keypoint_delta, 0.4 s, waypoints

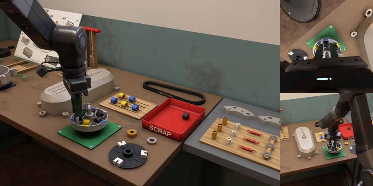R -184 416 724, 0 100 0, -44 0 90, 23. Camera 497, 1 43 90, 100 -2 0

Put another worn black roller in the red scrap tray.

R500515500491500520511500479
